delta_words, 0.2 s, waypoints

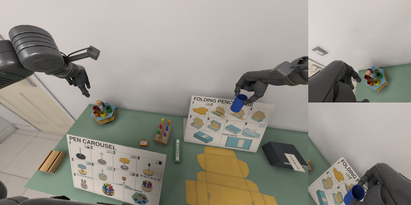R 325 288 302, -1 100 0, -17 0 98, 17, tips 15 24 124, 15 67 125, 7 45 63, -10 42 56, -22 41 51. L -271 288 351, -1 100 0, 34 0 -94, 26, tips 15 -19 124, 15 -75 126, 7 -43 74, -10 -40 66, -22 -39 59. Base. Head 5 46. Camera 690, 0 72 69, 100 1 0

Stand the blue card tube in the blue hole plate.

R left 4 up 1 away 2 tipaway 0 close 15t501511497i502489497m500500500r500500500l501500500 L left 4 down 1 away 2 tipaway 0 open 1t500500500i500500500m500500500r500500500l500500500 B507550549 E500500
